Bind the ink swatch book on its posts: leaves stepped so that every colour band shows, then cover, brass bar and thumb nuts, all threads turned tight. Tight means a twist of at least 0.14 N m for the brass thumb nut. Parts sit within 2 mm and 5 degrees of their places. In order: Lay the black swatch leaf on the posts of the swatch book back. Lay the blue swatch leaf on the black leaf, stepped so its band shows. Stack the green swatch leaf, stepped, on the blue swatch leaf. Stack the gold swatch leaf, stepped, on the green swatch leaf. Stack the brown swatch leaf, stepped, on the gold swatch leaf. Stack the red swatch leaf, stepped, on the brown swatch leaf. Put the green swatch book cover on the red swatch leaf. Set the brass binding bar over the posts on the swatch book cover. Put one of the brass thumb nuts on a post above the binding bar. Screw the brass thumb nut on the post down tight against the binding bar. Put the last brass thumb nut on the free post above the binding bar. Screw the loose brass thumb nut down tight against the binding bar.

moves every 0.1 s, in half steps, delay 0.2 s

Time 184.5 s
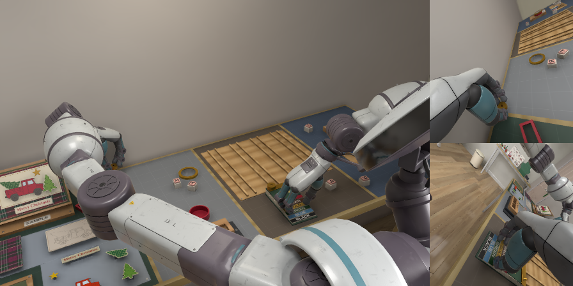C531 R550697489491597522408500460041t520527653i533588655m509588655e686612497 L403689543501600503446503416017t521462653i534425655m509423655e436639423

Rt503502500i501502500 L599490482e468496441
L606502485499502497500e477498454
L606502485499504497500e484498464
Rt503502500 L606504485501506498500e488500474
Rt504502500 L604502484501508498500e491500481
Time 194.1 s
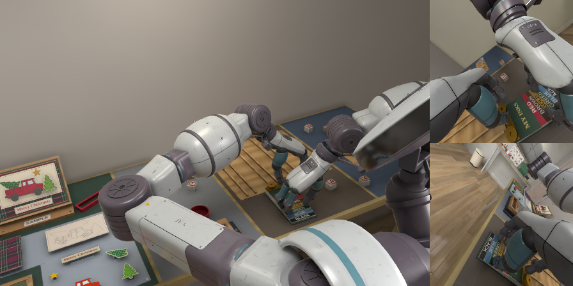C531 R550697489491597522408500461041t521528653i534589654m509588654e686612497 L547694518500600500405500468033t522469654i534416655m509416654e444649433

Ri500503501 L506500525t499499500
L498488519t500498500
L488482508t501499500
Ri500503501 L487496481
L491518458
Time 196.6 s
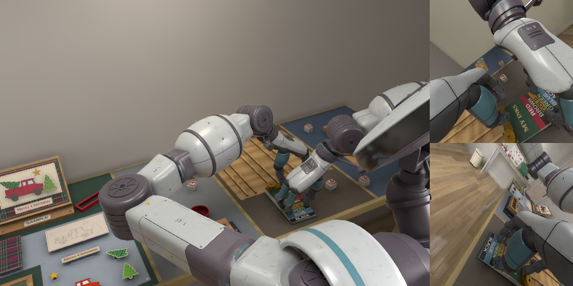C531 R550697489490597522408500461042t521526653i533589654m509588654e686612497 L548694517500600499405500468034t523470654i534416655m509416654e444648434

Rt502499501 L504502526t498497499
L507502523t500496499
L496490518t501498500
Rt502499500 L488480508t502499500e496482498
L494484466e479484479
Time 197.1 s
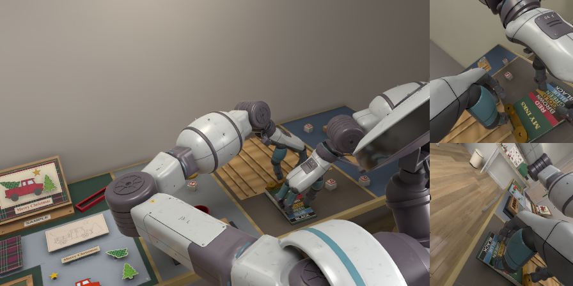C531 R550697489490597522408499461041t522527653i534589655m509588654e686612497 L548694524500600499405500468033t519469653i534416655m509416654e447649437

Rt502499500 L511498433e470492469
L535512448
L549518485
Rt502501500 L532520506498500499500
Ri500502500 L504514511
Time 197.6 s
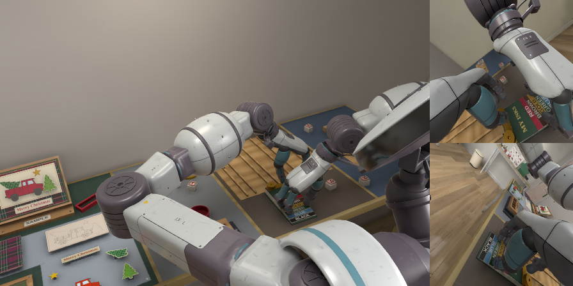C531 R550697489490597522408499461042t522526653i534588655m509588654e686612497 L550691515500600500405500468032t521468653i534416655m509416654e444646433

L481506507
Rt501500501 L473502505
L473502510
L477504516
Rt502501500 L479504521t496502500
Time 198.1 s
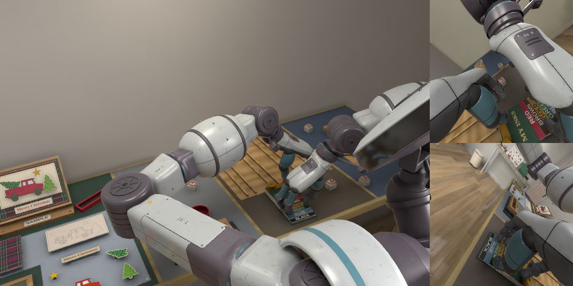C531 R550697489490597522408500461042t521527653i533589654m509588654e686612497 L552694515500600499405500468031t523467653i534416655m509416654e445648434

Ri501500500 L484504526
L492504527t496499500e507496508
Ri501500501 L499504526t497498500e510494511
L504502524
L506500525t499496500
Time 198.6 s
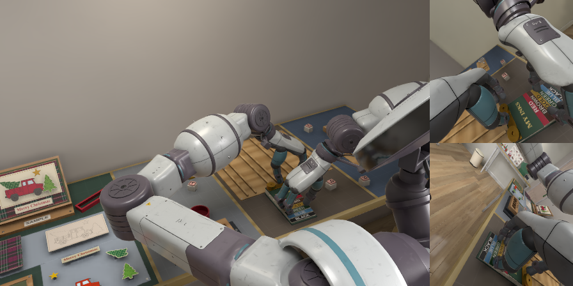C531 R550697489491597522408500461041t522527653i534589654m509588654e686612497 L547694520500600499405500468035t521471653i534416655m509416654e445649434

Rt501502500 L497488521
L487482509t501497500
L485496480t502500500
L491516458
L495518467
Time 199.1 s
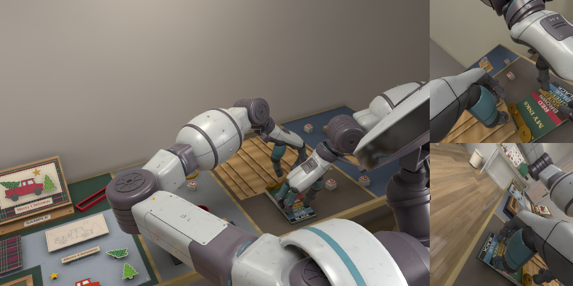C531 R550697489490597522408499461041t522527653i534589655m509588654e686612497 L547692525500600499405500468031t520468654i534416655m509416654e447647437

Rt501502500 L499510488
Ri500500499 L500504500
Rt501503500
Ri500499500
Rt501502500
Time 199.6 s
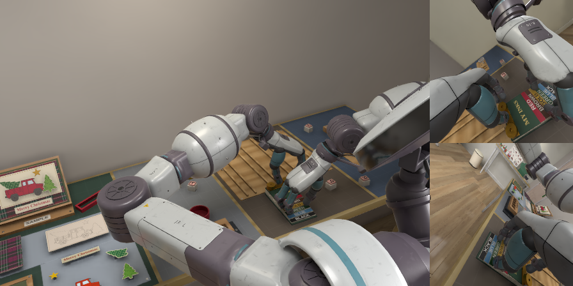C531 R550697489490597522408499461041t522527653i534589655m509588654e686612497 L546694518500600499405500468032t521468654i534416655m509416654e444649432

L500502500
Rt501503500 L508492488e494490495
L517484477e495482497
L536494484e507490510
Ri500499500 L549514498e520504523
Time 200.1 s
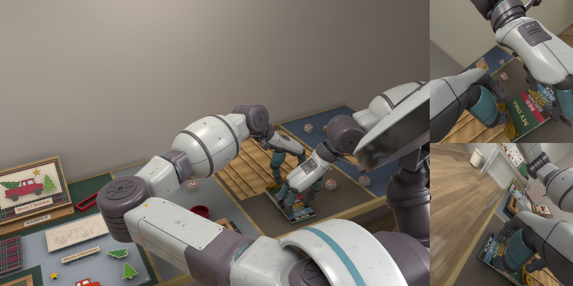C531 R550697489490597522408500461041t521527653i534589655m509588654e686612497 L547693517500600499405500468032t521468654i534416655m509416654e443648432

L532518508
L504512511
L483506508
L475506506
Rt501503499 L473504512t498502500
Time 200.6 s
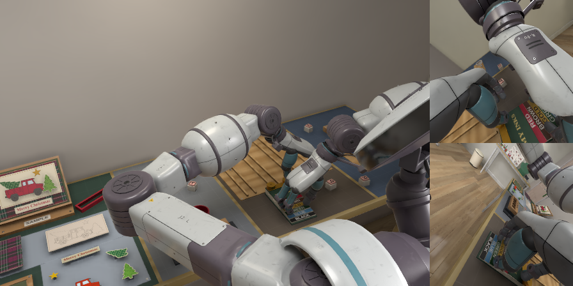C531 R550697489490597522408500461041t521528653i534589655m509588654e686612497 L554694515500600499405500468031t523468653i534416655m509416654e446648435

L475504517t497502500
L482504520
L487504523t495501499
Rt502503500 L494502523t495499499
L497502525
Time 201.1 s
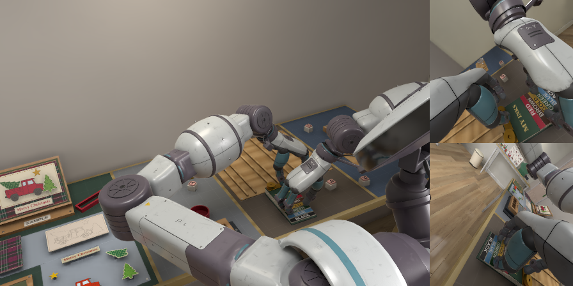C531 R550697489490597522408500461040t521528653i533588654m509588654e686612497 L548694518500600499405500468034t524470654i534416655m509416654e444649433

Ri500499501 L503502523t498496499e510496511
L505500522e510494511
L495490520t500496500e506490507
Rt501502500 L487480509t501496500
Rt501501500 L495484469t502499500
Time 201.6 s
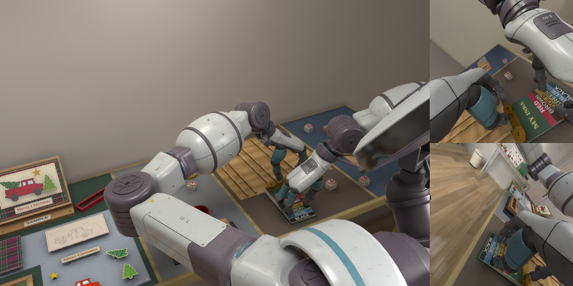C531 R550697489490597522408499461039t522528653i533588655m509588654e686612497 L548694523500600499405500468034t519470653i534416655m509416654e447648436

L511498433
L533512447t502501500e490500489
Ri501500500 L549520485e513500515
Rt500501500i501501500 L532520506
Ri501502500 L503512512
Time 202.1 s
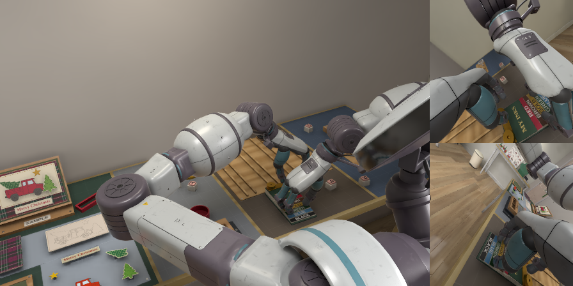C531 R550697489490597522408499461039t522528653i533587655m509588654e687612497 L550692515500600500405500468031t521468653i534416655m509416654e444647433

Rt500499501 L482506510
Rt500498501 L475504506t499501501
L473504510t498502501
Rt500497501 L475504515t497503501
L481504522
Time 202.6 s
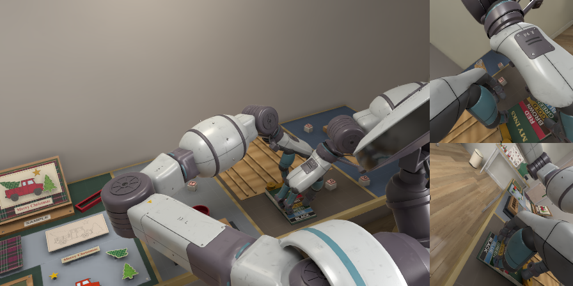C531 R550697489490597522408499461038t522530653i534588655m509588654e687612497 L552694516500600499405500468030t523466653i534416655m509416654e445648434

Rt499497500 L486502525t495501500
L494502523
Rt499496500 L498502523
L504502524t498497499
Ri501502500 L504500524t499496499
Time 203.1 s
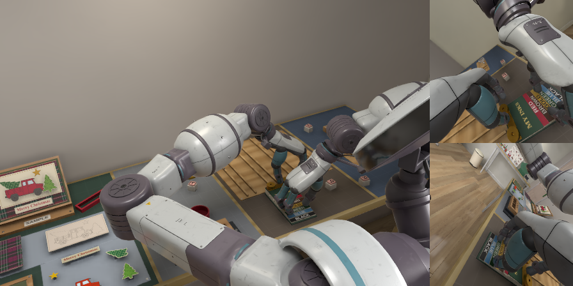C531 R550697489490597522408500461039t522529653i534588654m509588654e686612497 L547694520500600499405500468035t521471654i534416655m509416654e445649434

Rt499496501 L495490520e506488507
L486482511t501496499
Rt499495501 L485496484t502499500
L491518458
Rt499494501i500501501 L494520466
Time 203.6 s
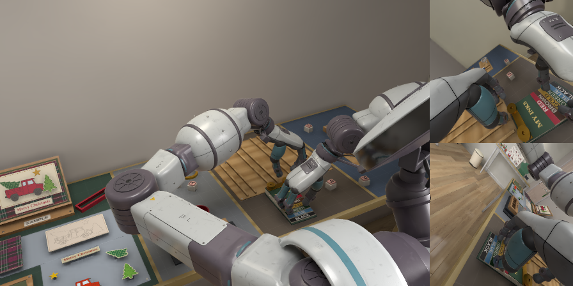C531 R550697489490597522408500461039t522529653i534588654m509588654e686612497 L547692524500600499405500468032t519468653i534416655m509416654e447647437

L500508487t501501500
Rt499494501m501501500 L500504500
Ri501503501
Rt499493501
hold
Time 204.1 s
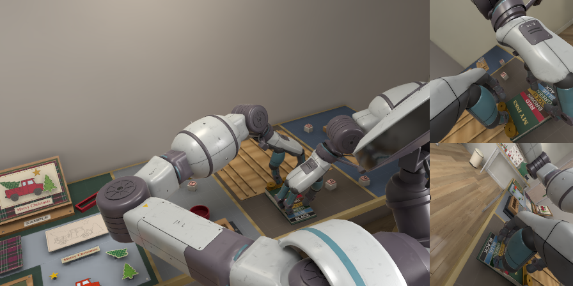C531 R550697489490597522408500461039t521529653i534587654m509588654e686612497 L546694518500600500405500468032t521468653i534416655m509416654e443649432

L502500501
Rm499500500 L509490491
Ri500504501 L520482481e496486498
Rt499492501 L539494487e509486513
L549514498
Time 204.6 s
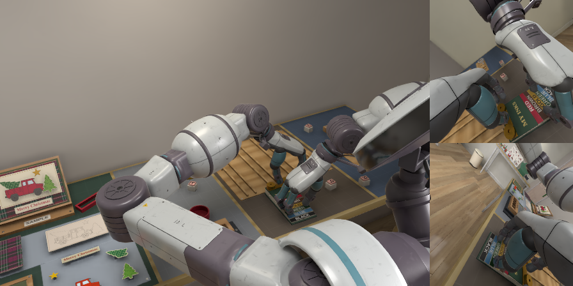C531 R550697489490597522408500461039t521529653i534587654m509589654e686612497 L547692516500600499405500468032t521469653i534416655m509416654e443648432

L532518508
Ri501505501 L504512511
Rt499492500 L482506510
L474506508
L473504512
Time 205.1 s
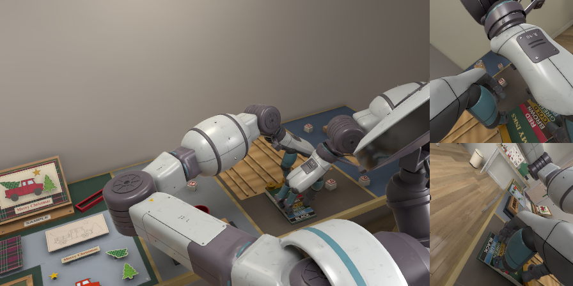C531 R550697489490597522408499461040t521528653i533588655m509589654e686612497 L554694516500600499405500468031t523467653i534416655m509416654e446647435

L477504516t497502500
Rt500497501i502505501 L482504520t495502500
L487504523t494500500
Rt500498501 L493504525
Rt500499501 L497504525t496497500
